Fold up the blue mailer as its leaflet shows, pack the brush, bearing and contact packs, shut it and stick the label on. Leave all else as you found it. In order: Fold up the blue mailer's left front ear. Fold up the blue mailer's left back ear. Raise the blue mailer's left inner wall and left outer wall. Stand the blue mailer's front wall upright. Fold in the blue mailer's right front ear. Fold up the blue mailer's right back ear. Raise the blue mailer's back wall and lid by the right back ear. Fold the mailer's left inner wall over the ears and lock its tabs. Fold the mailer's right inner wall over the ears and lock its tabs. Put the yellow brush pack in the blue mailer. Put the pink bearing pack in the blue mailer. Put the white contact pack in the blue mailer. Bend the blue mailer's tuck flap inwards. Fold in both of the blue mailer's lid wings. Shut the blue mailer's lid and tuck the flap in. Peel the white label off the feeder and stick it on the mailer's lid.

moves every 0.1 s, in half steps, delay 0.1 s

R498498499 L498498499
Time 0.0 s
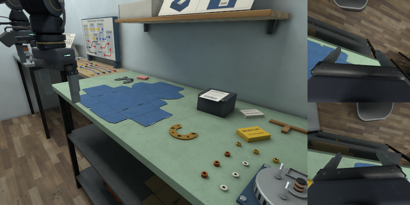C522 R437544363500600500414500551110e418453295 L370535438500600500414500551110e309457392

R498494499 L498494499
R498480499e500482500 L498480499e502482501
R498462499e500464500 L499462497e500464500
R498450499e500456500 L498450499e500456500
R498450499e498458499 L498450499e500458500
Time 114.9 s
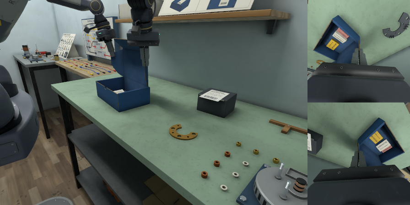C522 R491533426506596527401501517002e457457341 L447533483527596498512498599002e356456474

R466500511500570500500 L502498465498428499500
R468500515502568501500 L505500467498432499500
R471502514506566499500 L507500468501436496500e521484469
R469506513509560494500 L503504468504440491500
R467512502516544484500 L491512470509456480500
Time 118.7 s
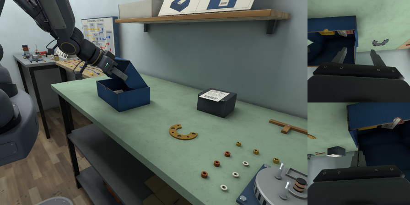C522 R471545424563563545444496583002e435443355 L427536463553576537451491587075e339437445

L476488503501516520500
L476488503501516520500
L482488502500518522500
L487482501499524523500
L492478497498528525500
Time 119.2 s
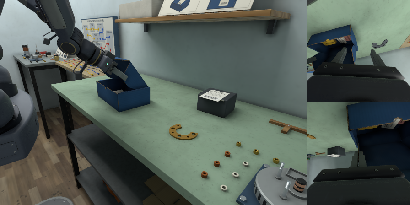C522 R471545424563563545444496583002e435443354 L421533465543585530467483593075e332437445

L496474495496530527500
L507470493494534530500
L521462487489540534500
L530456484487546537500
L538450480486552539500
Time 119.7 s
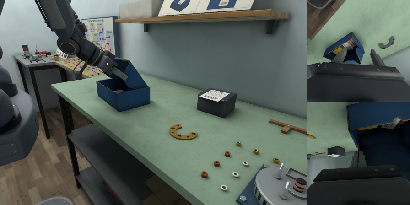C522 R471545424563563545445496583002e435443354 L422526463526596515501484599075e336438447

L547458477484552538500
L559474470481554535500
L570492461477554530500
L578508456475552526500
L579518455474548524500
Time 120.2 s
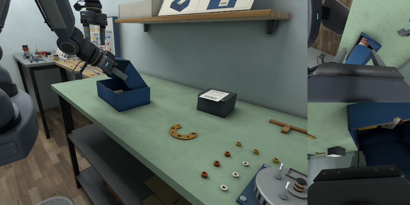C522 R471545424563563545445496583002e435443354 L437517456494600492550510586075e363445454

L583522453474546521500
L567526458477538516500
L541536472485524512500
L516540487492512509500
L502542494
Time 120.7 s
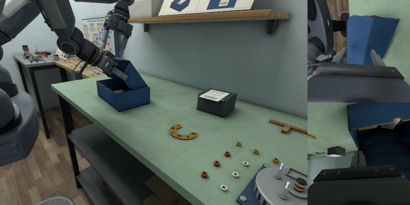C522 R471545424563563545444496583002e435443354 L455524446471593477573537557075e394465454

L497532498499500502500
hold
L498502499
L498502499500500500500
hold
R500500500500500500523
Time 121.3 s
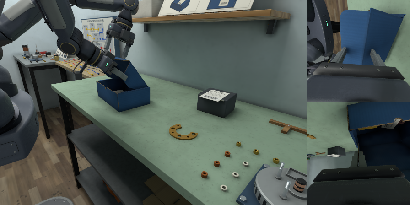C522 R471545424563563545445496583002e435443355 L456530445468592476573540555076e397468454

hold
hold
hold
hold
hold
R490490493
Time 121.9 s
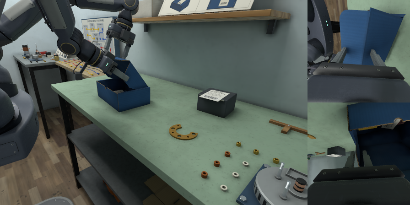C522 R471546424563563545444496583025e435443355 L456530445468592476573540555076e397469454

R475474480499502502500
R473468469495502507500
R491480463488500514500
R509494462482498519500
R513496463481496521500
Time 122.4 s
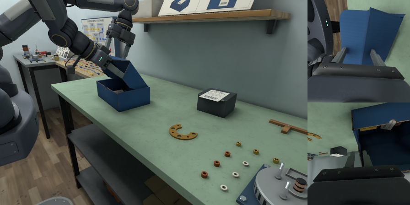C522 R468541418561568542445497584025e430439346 L456530445468592476573540555076e397469454

R511496469484496520500
R511500473485496521500 L495502497502500497500
R512502479487494523500 L495504497503500495500
R512502482489494524500 L493506495503502495500
R514504483489496524500 L493506495505502493500
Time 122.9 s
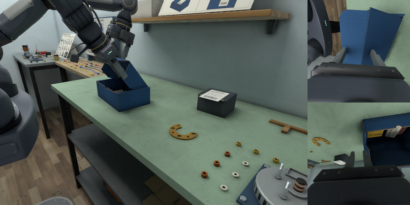C522 R472541410544584533442498582025e429438336 L456531445470593477574538556076e396467455

R513506485489496527500 L495506497506500492500
R515508488488494535500 L493508495506500492500
R519512494488494543500 L492510494507502490500
R519522504494492552500 L492514494509502487500
R516532516503490560500 L492514494510500485500
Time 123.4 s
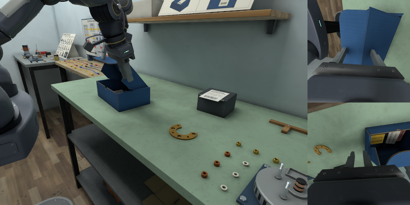C522 R477543407515596525441489580025e438443335 L455533444477596483577529557076e391462455

R508542534515492556500 L492514494510500485500
R494554554530496545500 L491516496510500485500
R487556554533498530500 L489516495512500486500
R489550534523500516500 L489516495512500486500
R493540517513500506500 L494518498512500482500
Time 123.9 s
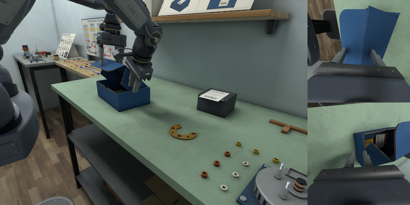C522 R479555417471587540449451571025e461461338 L453537442490599493580512559076e384455454

R495534507 L502524504517500475500
R497524501 L509528508519500476500
R498512499 L512526511515500481500
L514528512509500487500
L514528512507500490500
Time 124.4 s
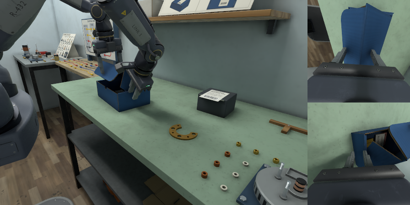C522 R478562419468583545451444567027e466467338 L454544443509599507580489559076e379451451

L509522508
L504510505502500497500
hold
hold
hold
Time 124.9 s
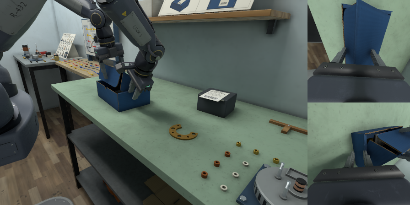C522 R478562419467583545451444567027e466467338 L456548445513599510580483558076e381452451

L501508503503500495500
L502516504506500492500
L500518500508500488500
L497516498511500483500
L493512495512500482500
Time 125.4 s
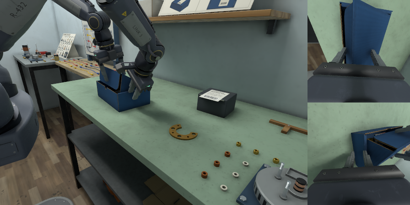C522 R478562419467583545451444567027e466467338 L457551445518598513579478558076e381451449

L491512496509500487500
L487514494494500508497
L484516492480500530508
L482520490474500538500
L484526492476500532500
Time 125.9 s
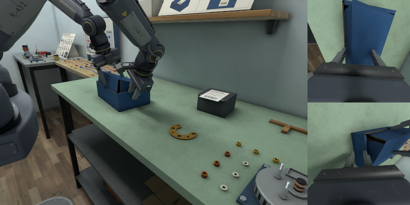C522 R478562419467583545451444567027e466467338 L455554443518598513579478558076e382451449

L488528492485500519500
L491526496492500512500
L494516498
R501506496 L494502498
R504480483 L494474498
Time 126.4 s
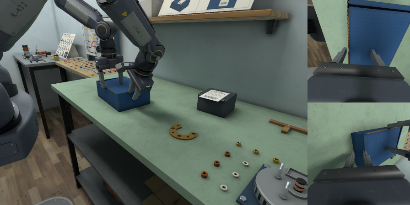C522 R478562419467583545451444567027e466467338 L453560442503600502581497559075e387458454

R511448469 L491442503
R513420463 L487432530
R513414460 L482446563
R515420464 L480468590499500502500
R513430470 L478482604
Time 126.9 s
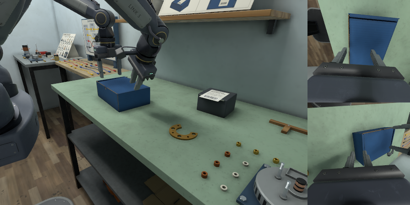C522 R481548412468584545451445568025e459459332 L451548449502600501581498559075e380454456

R505458482 L477488608499500502500
L476488607
L480492593
L483492578499500502500
L490496544
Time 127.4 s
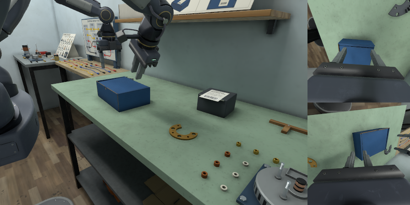C522 R483538408468584544450446568025e455455329 L445544477500600500581499559075e373456465

L494498513
hold
hold
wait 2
R501500498500502500500 L498500499
R508506498498506499500
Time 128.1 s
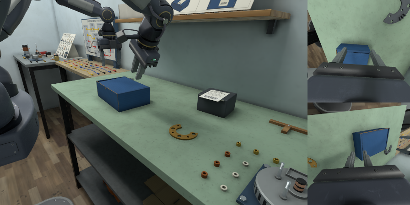C522 R483538408468584544450446568025e455455329 L444544483500600500581500559075e372457467

R522516496496514495500e509510497
R541528494494524491500e514514493
R557538491495534489500e517518490
R571544488497542486500e520520489
R585546485500548483500e521524483
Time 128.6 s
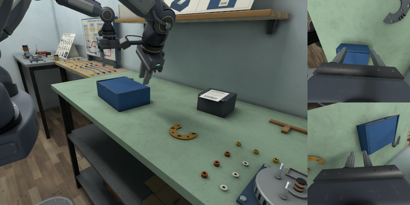C522 R492544406480587546460450577025e457458327 L444544483500600500581500559075e372457467

R596544483505554479500e522528479
R603538480512558479500e521532476
R602528482519558479500e521534473
R599514483527556478500e520534470
R591502484536552479500e518536466
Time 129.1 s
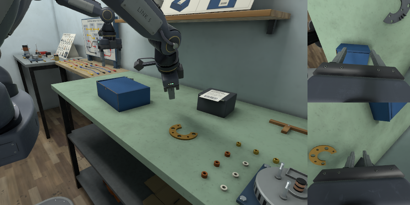C522 R518556402520583552494448585025e463465321 L444544483500600500581500559075e372457467

R579488486544546482500e515536464
R567476487549540485500
R553466490551534486500e511534466
R538462490551526489500e509532470
R526460491549518492500e505530472
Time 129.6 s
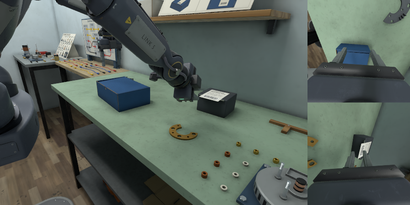C522 R539552398555554564515418556025e466475311 L444544483500600500581500559075e372457467

R516460491545512494500e504528473
R507464493537506496500e502522479
R502472494529504496500
R498480496519502496500
R497488498508502498500
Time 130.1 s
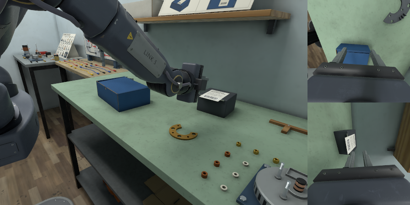C522 R544543396564524573514403520025e467481305 L444544483500600500581500559075e372457467

R498494499503500499500
hold
hold
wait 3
R494498501
hold
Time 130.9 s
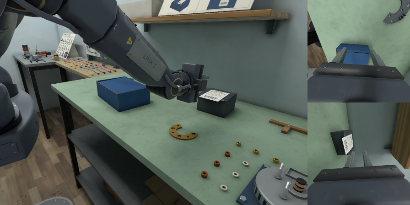C522 R544542396564521574514402516025e467482303 L444544483500600500581500559075e372457467

hold
hold
R506530509 L498498499501500498460
R515564517 L498498499501500498460
R522582525 L499500502500500500460
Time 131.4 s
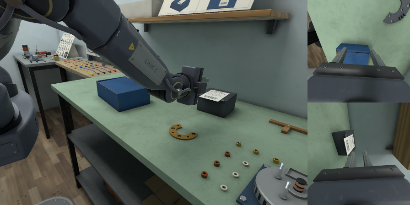C522 R544546397564521574514402516025e468484304 L444544482500600500581500559075e372457467

R524576529
R526548532 L497498501500500500460
R527522535e523532540 L496498499500500500460
R523508530 L496498499500500500463
R519504525
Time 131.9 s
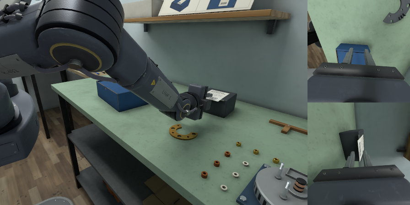C522 R552560406564521574513402516025e477500312 L444544482500600500581500559027e372457467

R510502514
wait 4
R497498501500500500475
hold
hold
hold
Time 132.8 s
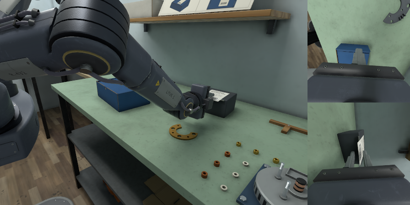C522 R554561408564521574514402516025e478502315 L444544483500600500581500559000e372457467

hold
hold
hold
R497514498
hold
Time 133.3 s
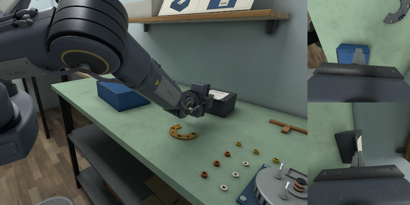C522 R554559409565519574512402514000e478502315 L444544483500600500581500559000e372457467

hold
R495492497
R493468493494500505500
R490436490493500507500
R482418490490500508500
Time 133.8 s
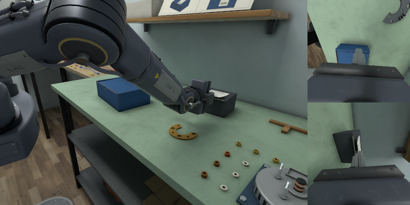C522 R554555408564522573515402516000e477498314 L444544483500600500581500559000e372457467

R467416499489500509500
R447432510489502509500
R424458526493504507500
R405478537495506504500
R399494538496508502500
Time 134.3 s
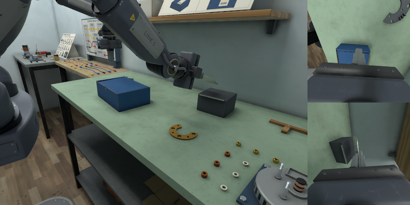C522 R540539411564532570522405523000e467472319 L444544483500600500581500559000e372457467

R396496538496508502500
R395498540497506505500
R395498540497506505500
R398498540498508503500
R395498540498508503500
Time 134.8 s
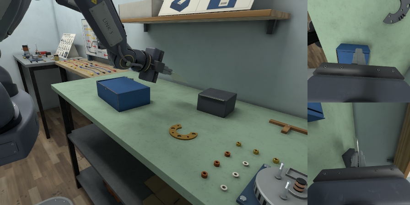C522 R513538421567537565527407525000e457457335 L444544483500600500581500559000e372457467

R395498540498508503500
R396498538496508502500
R396498538495506504500
R395498540497506505500
R395498540498508503500
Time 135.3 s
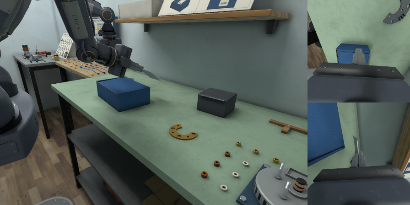C522 R484538432570540559531409526000e450451350 L444544483500600500581500559000e372457467

R396500538498508503500
R406498535498506503500
R422498529498504503500
R455498516
R485500504
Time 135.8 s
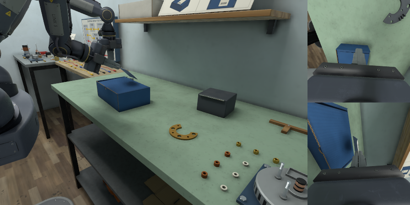C522 R460538442572544554535410526000e441450367 L444544483500600500581500559000e372457467

hold
R499498497
R501500498
R506512499
R510526500500502500500 L502500494498500499500
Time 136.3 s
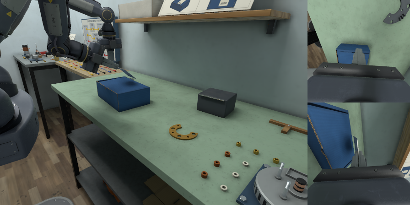C522 R460538442572544554535410526000e441450368 L444544483500600500581500559000e372457467

R506530499 L521502473495500497500
R499526497 L540504452492500494500
R493526493 L553506437490500490500
R488530489 L558506433488500489500
R483532489 L556506432487498491500
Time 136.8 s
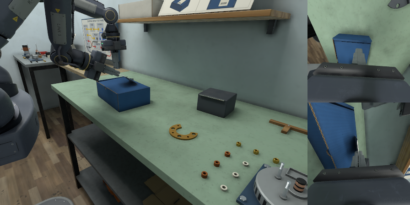C522 R461546441572544553535410526000e443455374 L453545472505600493581500559000e376459466

R485534490 L557506430488498492500
R487534491 L558506433490500490500
R488532489 L557510435488500489500
R493518493 L547518442488500492500
R497506498 L536526454492500494500
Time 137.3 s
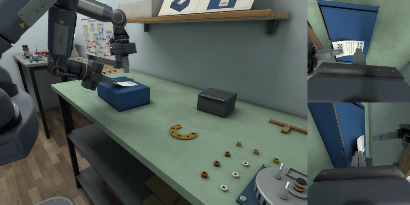C522 R457555439572544554535410526000e445462382 L469548455513597482580500560000e386464463

L520530475496500495500
L507534490
L498536499
R498498499 L498534499
L498520499
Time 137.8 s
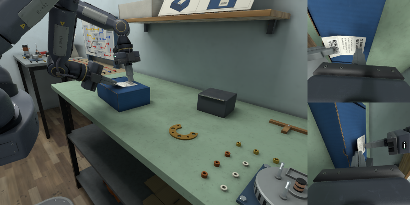C522 R457556439572544553535410526000e445462382 L473557450515597479580500560000e391469463

hold
hold
R498494499500500500514
R498490499
R498490499
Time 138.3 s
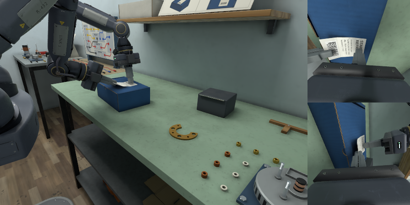C522 R457555439572544553535410526000e445462382 L473558450516597479580500560000e392470463

R493494495
R481488485
R470480473499500502500
R478470454494500508500
R497464437489500517500
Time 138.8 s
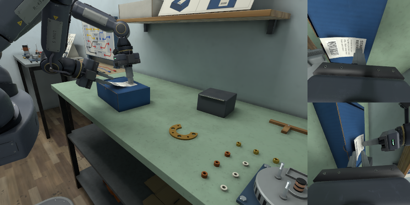C522 R453551435572545553536411527015e443459380 L473558450516597479580500560000e392470463

R519462426483500522500
R532462420480500525500 L497502498
R532466428480500525500 L492494494
R527470436483500522500 L485484490
R520472449488500518500 L479480485
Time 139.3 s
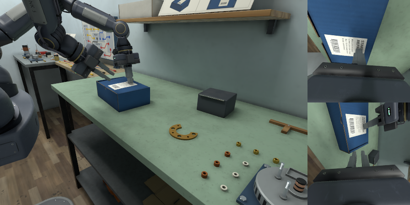C522 R460542416560567544554426540015e437442345 L472558449515597480580500560000e392470463

R520476453489500517500 L475486483
R518478459487500515500 L472494481
R515482467489500512500 L472504481
R506490480494500508500 L480516486
R500496493 L490520493
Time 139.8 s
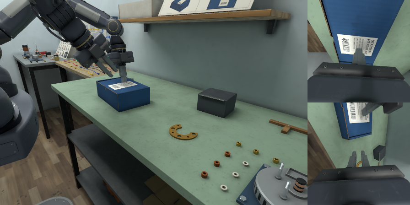C522 R464536405550578537563438547015e426438326 L466556444516597480580500560000e387464463

L488500492
L479478485
L464480475
L458500469
L473520479
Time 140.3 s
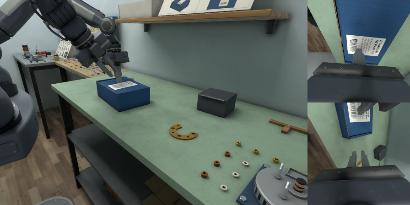C522 R464536404549579537564439547015e425438325 L460556440516597480580500560000e384461462

L490524493
L496504499
L497480501
L498468499
L498466499
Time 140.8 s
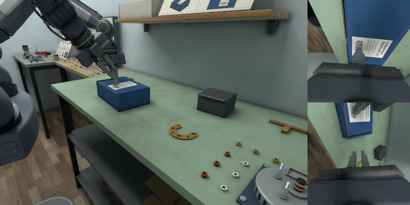C522 R465536405549579537564439547015e425438325 L458556439515597480580500560000e383460461

L498478499
hold
hold
hold
R498498499500500500540 L486468507500500500540
R498498499500500500540 L470440519502500501540
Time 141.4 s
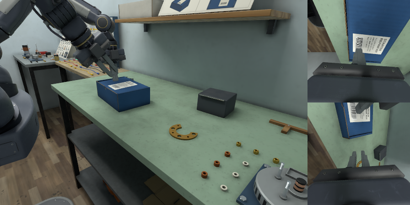C522 R465536405549579537564439547015e425438325 L458553439515597480580500560000e381458461

R498498499501500498540 L450444541507500505540
R498500499501500498540 L432466560510500510540
R497500501500500500540 L423476574514500512540
R497498501500500500540 L422480575514500512537
L422480575515500510500
